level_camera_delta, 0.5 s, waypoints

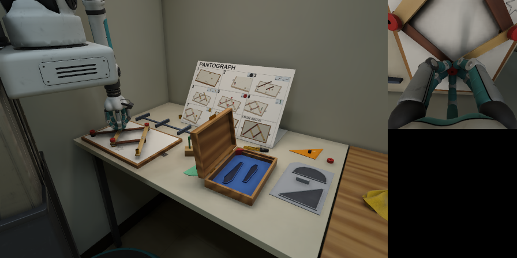R -360 433 963, 0 100 0, -100 0 -6, 17, tips 0 -16 147, 16 -5 147, 10 14 146, -10 14 146, -16 -5 146. Base. Camera 1266, -1 43 90, 100 2 0

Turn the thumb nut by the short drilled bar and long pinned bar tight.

R500500500501621500485t500507496i490503494m494493495r505492495l507502496 B500500500
